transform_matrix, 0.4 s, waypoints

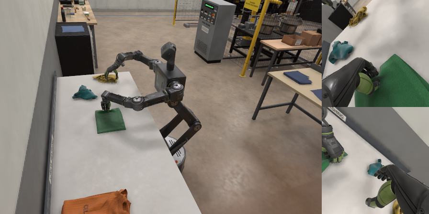R 455 -304 1024, 0 0 -100, 100 0 0, 70, tips 15 4 124, 21 89 125, 4 89 126, -13 90 122, -28 91 108. L 536 -68 838, 1 15 -99, 4 99 15, 12, tips 16 -39 120, 21 -65 124, 4 -67 122, -12 -68 122, -27 -70 109. Base. Camera 720 1493 2001, -32 -75 -58, -94 34 8
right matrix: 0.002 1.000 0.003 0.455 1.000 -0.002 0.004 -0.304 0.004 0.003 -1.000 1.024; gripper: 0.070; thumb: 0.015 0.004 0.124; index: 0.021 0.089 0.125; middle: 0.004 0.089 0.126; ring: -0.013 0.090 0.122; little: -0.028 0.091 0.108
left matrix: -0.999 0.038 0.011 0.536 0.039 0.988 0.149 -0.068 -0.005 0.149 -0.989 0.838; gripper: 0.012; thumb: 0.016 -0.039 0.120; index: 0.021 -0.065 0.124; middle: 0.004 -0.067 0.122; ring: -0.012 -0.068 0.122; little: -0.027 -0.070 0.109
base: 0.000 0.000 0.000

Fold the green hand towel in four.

right matrix: 0.002 1.000 0.003 0.455 1.000 -0.002 0.005 -0.304 0.005 0.003 -1.000 1.024; little: -0.027 0.091 0.108
left matrix: -0.999 0.038 0.009 0.536 0.039 0.984 0.174 -0.063 -0.003 0.174 -0.985 0.833; gripper: 0.000; thumb: 0.017 -0.046 0.118; index: 0.021 -0.057 0.122; middle: 0.004 -0.064 0.123; ring: -0.012 -0.063 0.122; little: -0.027 -0.065 0.109
